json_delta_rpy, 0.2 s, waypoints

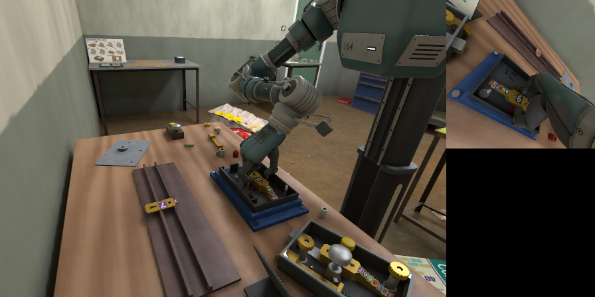R 322 57 28, -8 -13 -99, 96 26 -11, 19, tips 16 23 106, 17 69 108, 6 45 63, -10 43 56, -22 41 51. Base. Camera 508 532 361, -17 -88 -45, -98 17 4

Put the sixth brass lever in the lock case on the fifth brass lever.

{"arm": {"position": {"x": 3.3, "y": 0.9, "z": 19.7}, "rotation": {"roll": 0.1, "pitch": -0.3, "yaw": 0.0}, "grip": 0.24, "thumb": {"thumb_x": 1.0, "thumb_y": -2.8, "thumb_z": 0.9}, "index": {"index_x": 0.0, "index_y": 2.0, "index_z": 0.0}, "middle": {"middle_x": 0.0, "middle_y": -0.2, "middle_z": 0.9}, "ring": {"ring_x": -0.1, "ring_y": 0.0, "ring_z": 0.2}, "little": {"little_x": 0.4, "little_y": 0.0, "little_z": 0.1}}, "base": {"forward": -0.7, "left": -0.4, "turn_left": 0.0}}
